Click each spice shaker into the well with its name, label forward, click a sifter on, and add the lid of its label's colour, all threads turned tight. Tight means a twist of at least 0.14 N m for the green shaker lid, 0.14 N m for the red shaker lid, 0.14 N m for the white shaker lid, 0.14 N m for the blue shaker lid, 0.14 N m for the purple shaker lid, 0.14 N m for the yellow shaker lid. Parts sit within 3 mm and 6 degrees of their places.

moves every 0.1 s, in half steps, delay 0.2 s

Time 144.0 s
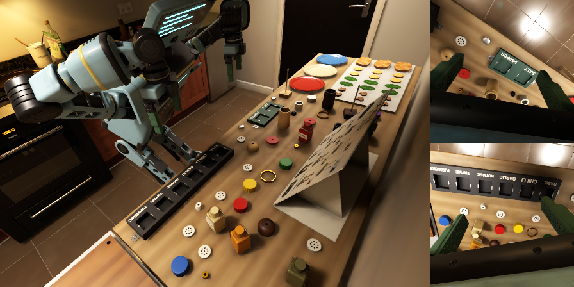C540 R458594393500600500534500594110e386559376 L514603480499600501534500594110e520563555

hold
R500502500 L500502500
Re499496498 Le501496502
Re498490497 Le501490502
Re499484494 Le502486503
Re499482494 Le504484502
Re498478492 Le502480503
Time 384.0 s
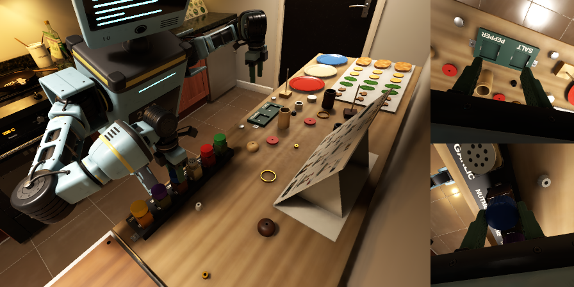C540 R457638375498600500561501421044e397597330 L537614490500600500556500583058e526580563

R502500499498612501500
R502500499497610499500e502498499
R502500499497610499500
R500500500497612499500 L500500500
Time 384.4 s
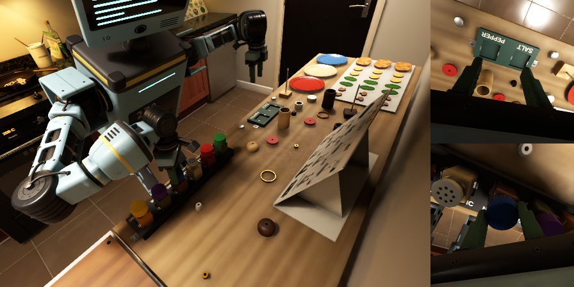C540 R457639375498600500483500402044e397598331 L537614490500600500556500583058e526580563

R500500500500612500500
R500500500500610500500
R500500500498610501500e500498500
R500500500498610501500
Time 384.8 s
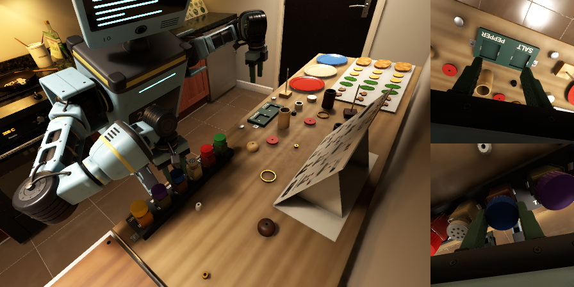C540 R457639375499600500415499447044e397599331 L537614489500600500556500583058e526580563

R500500500498612501500
R500502500500604500500
R500502500500564500500
R500500500500524500500
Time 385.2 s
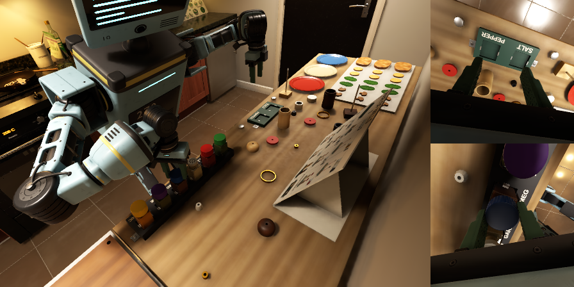C540 R457639375498600499404499527044e397599331 L537615490500600500556500583058e526580563

hold
hold
R500500500500500500510
R500500500500500500509
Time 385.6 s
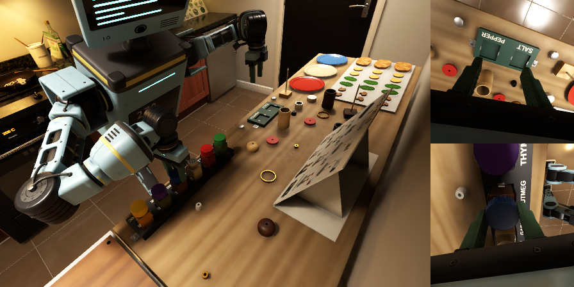C540 R457639375498600499416499554044e397600331 L537615490500600500556500583058e526580563

hold
hold
R500500500500492500500
R500500500500456500500
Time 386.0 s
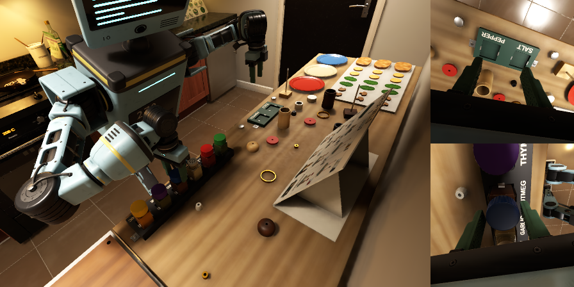C540 R457639375498600499416499554053e397600331 L537615490500600500556500583058e526580563

R500500500500418500500e499492498
R500500500500400500500
R500500500501398502500
R500500500503398501500
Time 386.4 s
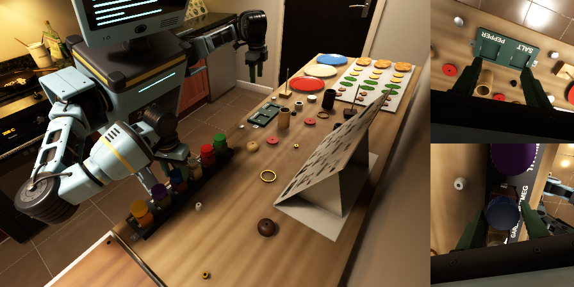C540 R457639375499600499403499524053e397599331 L537615489500600500556500583058e526580563

R500500500502396499500
R499500498500396500500e499492498
R500500500500396500500
R502500499502396499500
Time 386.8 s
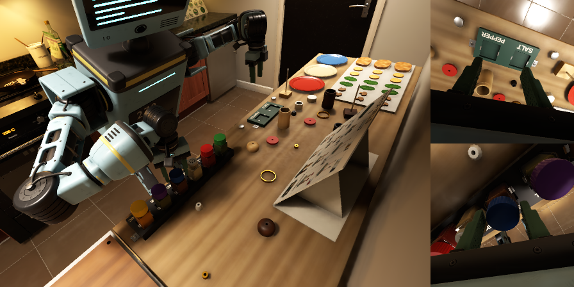C540 R457639375498600500414499449053e397599331 L537615489500600500556500583058e526580563

R500502500502396499500
R500500500500396500500
R500500500500396500500
R500500500500396500500e499492498
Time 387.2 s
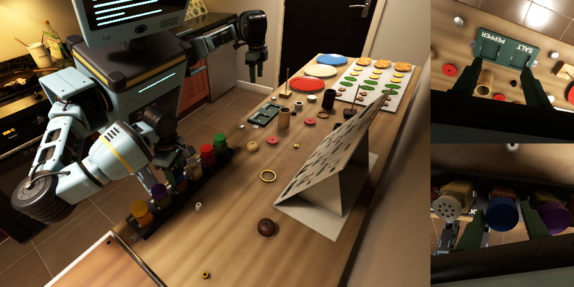C540 R457639375499600500475499403053e397598331 L537615490500600500556500583058e526580563

R500500500501398502500
R500500500501396502500
R500500500502398499500
R500500500502398499500
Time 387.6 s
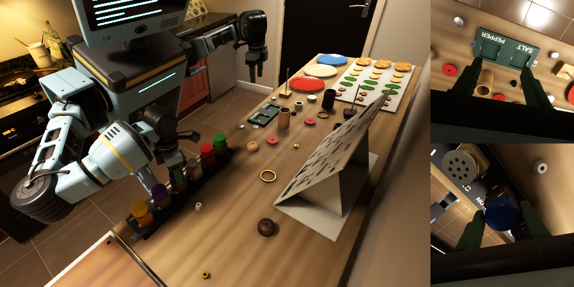C540 R457639375498600499550500414053e397597330 L537615490500600500556500583058e526580563

R500500500500396500500e499492498
R500500500500396500500
R500500500500396500500
R500500500501396502500
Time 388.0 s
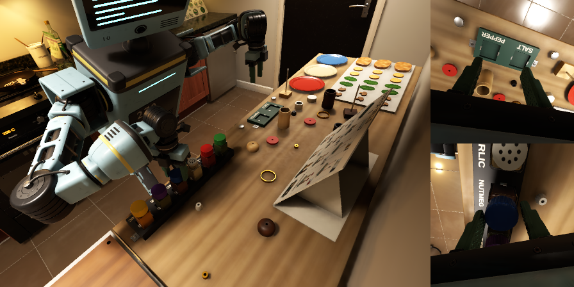C540 R457639375499600499596501474053e397597330 L537614489500600500556500583058e526580563

R500500500501396502500
R500500500502398499500
R500500500502396499500e497494499
R500500500500396500500
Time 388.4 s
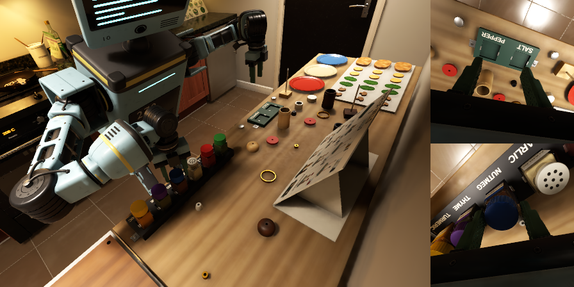C540 R457639375498600499587502550053e397596330 L537615489500600500556500583058e526580563

R500500500500396500500
R500500500501396502500
R500500500501406502500
R500500500500440500500
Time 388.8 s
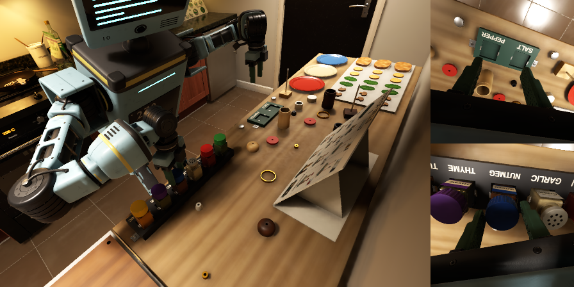C540 R457639375499600499526501597053e397596330 L537615490500600500556500583058e526580563

hold
hold
R500500500500500500487
hold
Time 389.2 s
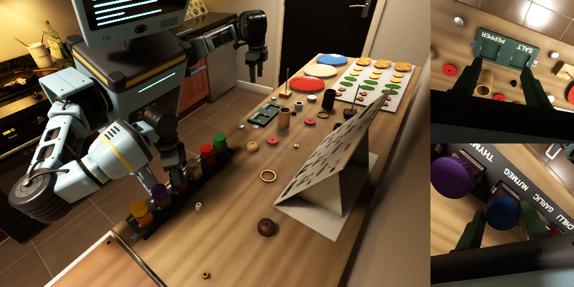C540 R457639375498600499481500598053e397596330 L537615490500600500556500583058e526580563

hold
hold
R500500500500508500500
R500500500500544500500e499494498
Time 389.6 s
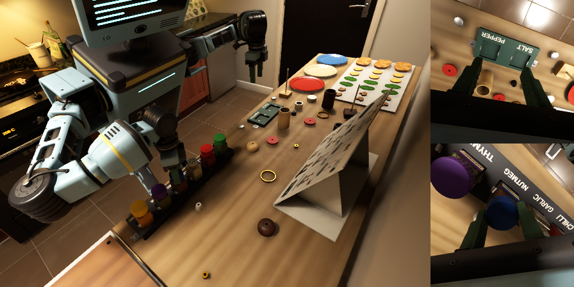C540 R457639375498600499481500598044e397596330 L537615490500600500556500583058e526580563

R500500500500584500500
R500500500500602500500
R500500500500606500500
R500500500500606500500
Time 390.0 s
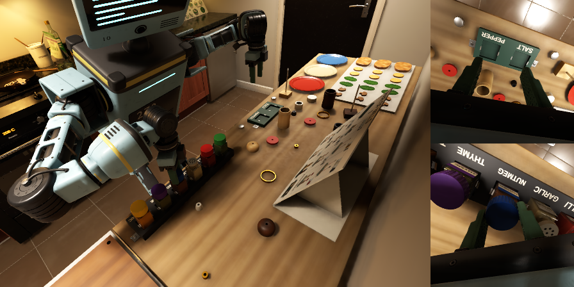C540 R457639375498600499513501599044e397595330 L537615490500600500556500583058e526580563

R500500500499606498500e501498502
R500500500497606499500
R502500499500606500500
R502500499500606500500
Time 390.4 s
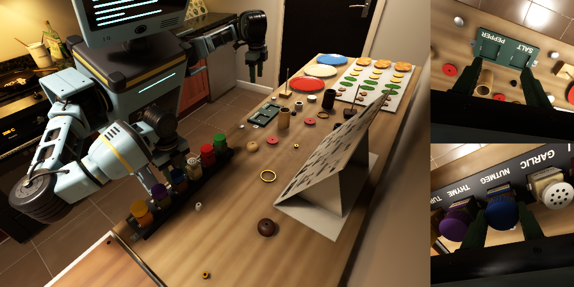C540 R457639375498600500580502560044e397596330 L537614489500600500556500583058e526580563

R500498500497606499500
R500498500497606499500e500496500
R502500499497606499500
R502500499499606498500
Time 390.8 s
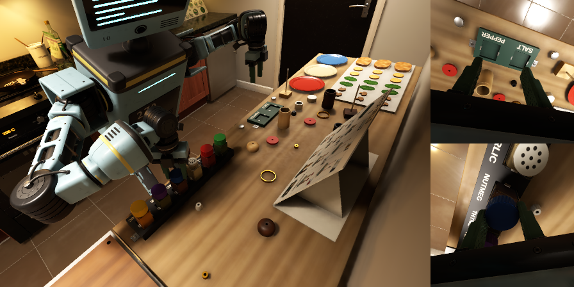C540 R457639375498600500599502484044e397597330 L537615489500600500556500583058e526580563

R500500500499604498500
R500498500497606499500
R502498499498606501500e502496499
R502500499500606500500
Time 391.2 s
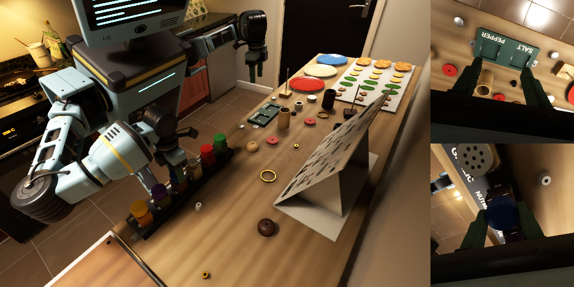C540 R457639375498600500557501418044e397598331 L537615490500600500556500583058e526580563

R499500498497606499500
R499498498497606499500
R500498500497606499500
R500500500498606501500e502498499
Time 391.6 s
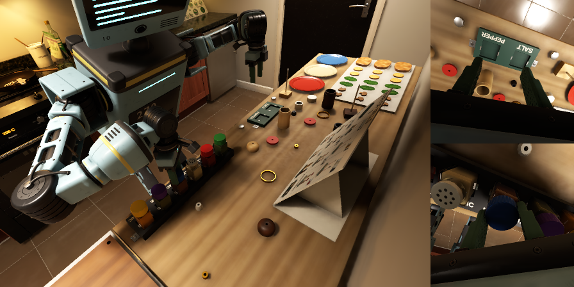C540 R457639375498600500481500402044e397598331 L537615490500600500556500583058e526580563

R500500500498606501500
R499498498498606501500
R499498498498606501500
R500498500498606501500
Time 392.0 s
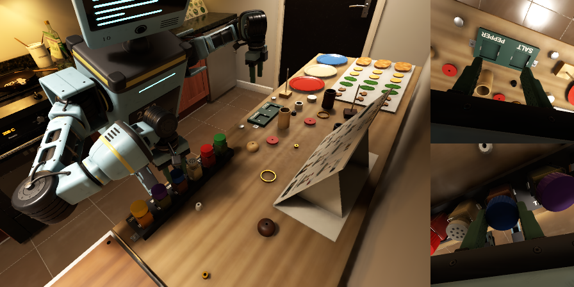C540 R457639375498600500416499445044e397598331 L537615490500600500556500583058e526580563

R500500500498600501500
R500500500498562501500
R500500500500526500500e499494498
hold
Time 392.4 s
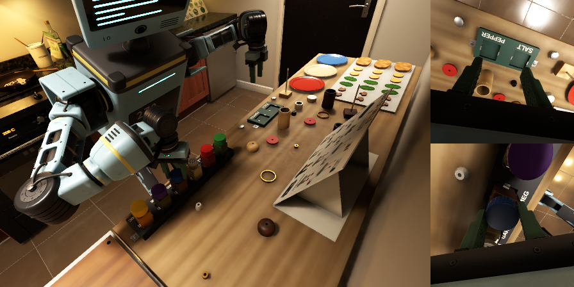C540 R457639375498600499402499519045e397600331 L537614489500600500556500583058e526580563

hold
hold
R501498502
R501496502500500500510
R501496502500502500505
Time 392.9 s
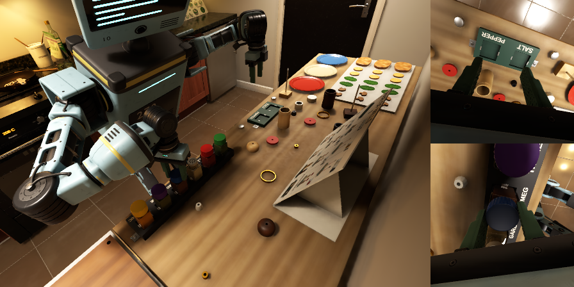C540 R457639375498600499404499529044e397599331 L537615489500600500556500583058e526580563

hold
hold
R499500498500494500500
R500500500500466500500
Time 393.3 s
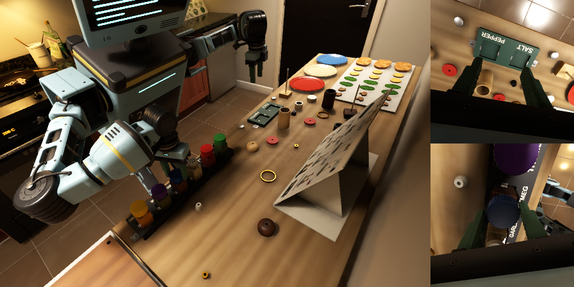C540 R457638375498600499405499530049e397599331 L537615490500600500556500583058e526580563

R500502500500444500500
R500506500500458500500
R500510500
R500510500
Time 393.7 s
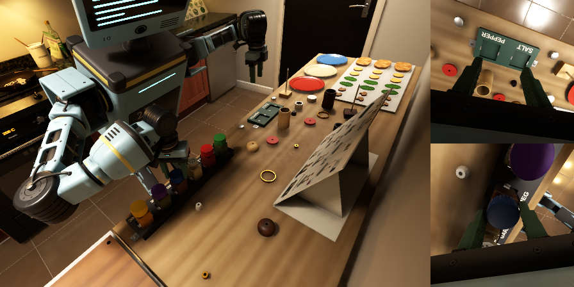C540 R457638375498600499400498503049e397599331 L537615490500600500556500583058e526580563

R500510500
R500512500
R500512500
R498514501
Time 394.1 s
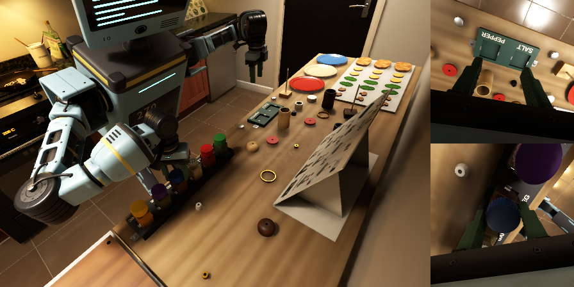C540 R457641375498600499400498501049e397600331 L537615490500600500556500583058e526580563

R500518500
R499524498
R498526501
R498532501501500502500
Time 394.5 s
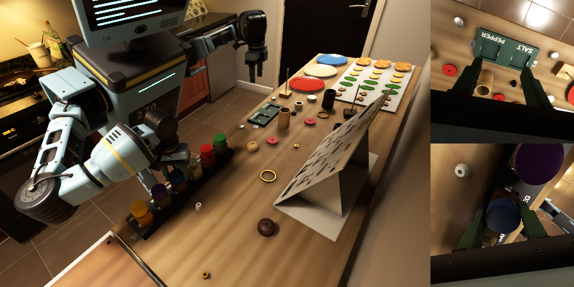C540 R457641375499600499400499501049e397600331 L537614490500600500556500583058e526580563

R498536501
R501502497500500500500
R500502500501500502500
R500502500
hold
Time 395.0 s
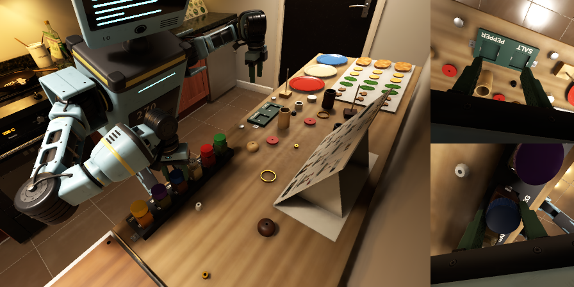C540 R457641375499600499400499501049e397600331 L537615490500600500556500583058e526580563

hold
hold
R498494501501500502509
R498488501
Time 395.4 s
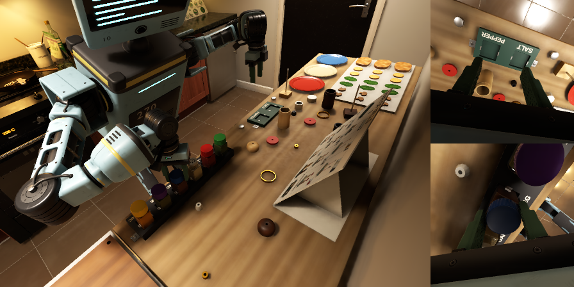C540 R457641375499600499400499501049e397600331 L537614490500600500556500583058e526580563

R501488502
hold
hold
hold
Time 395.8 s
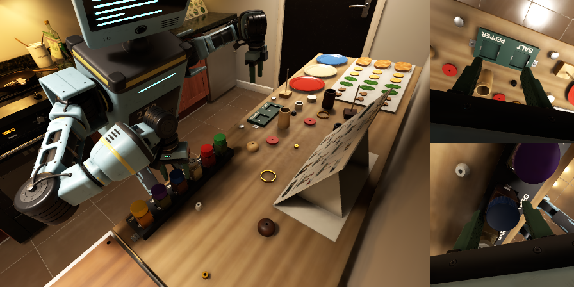C540 R457639375498600499400498501058e397600331 L537614490500600500556500583058e526580563

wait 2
R499484498e498478497 L514506503500488500500
R496464498e496458493 L529512508500474500500
R485446488e483454492 L546518514500460500500
R471438476e463452490 L563526518498446501503
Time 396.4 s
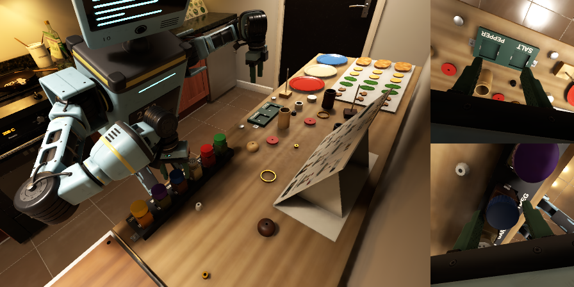C540 R457638375498600499400498501058e397598331 L538615490500600500553500585058e526580563

R451442458e433458490 L582532523498428501500
R433456445e407474494 L597536528500416500500
R423466435e387484499 L602538529499410498500
R422474433501500497500e381490509 L605540530499408498500
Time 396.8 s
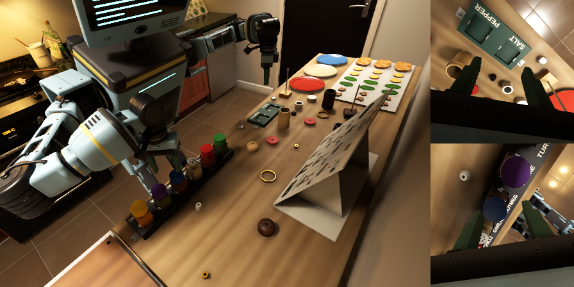C540 R451625370499600500400499501058e389588329 L552620494499600500515500599061e525582564

R422476433e382490518 L608542530500406500500
R422476433 L609540529500406500503
R429478438 L607540529499408498500
R436482445 L607542529499406498500
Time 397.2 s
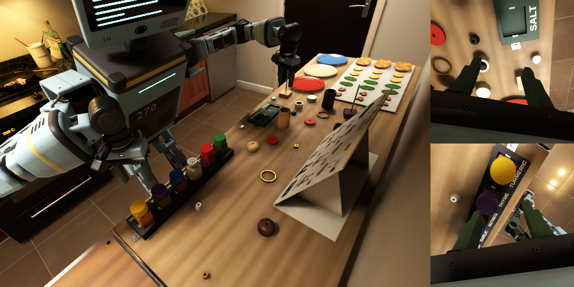C540 R433619355500600500400500501058e363585331 L575629500499600500447500585061e528583561

R453486458 L604544528499410498500
R469492472 L598546527500416500500
R484496486 L582548523500428500500e532508441
L563548515501444497500e526508447
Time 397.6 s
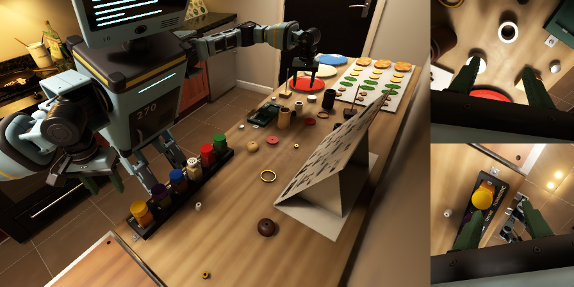C540 R419614344500600500400500501058e346583337 L597639507499600500405499532064e535584551

L540542508501466497500
L521536504499484498500
L509522499499494498500
hold
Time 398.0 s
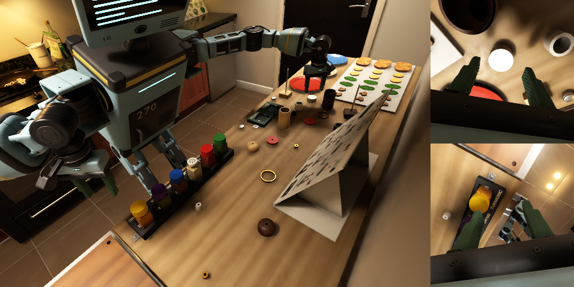C540 R417614342500600500400500501058e344583338 L611649511499600500401499489064e540586540

hold
L500500500
L498502501
L493518504
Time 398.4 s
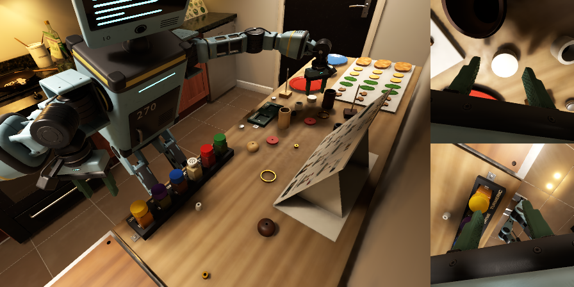C540 R417614342500600500400500501058e344583338 L612651511500600500401500486064e541587539

L488534507
L493540507
L497538502
L500524500
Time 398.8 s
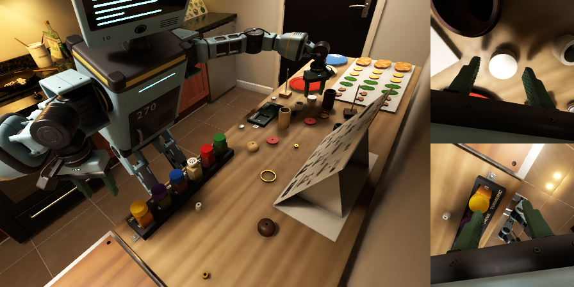C540 R417614342500600500400500501058e344583338 L611655512500600500401500487064e540589540

hold
hold
L500498500501500502471
L500500500
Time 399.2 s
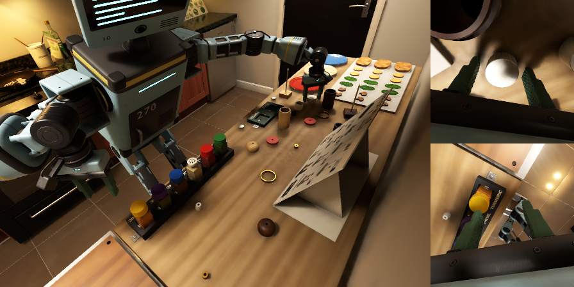C540 R417614342500600500400500501058e344583338 L610661512500600500401500487064e540590540

hold
hold
hold
hold
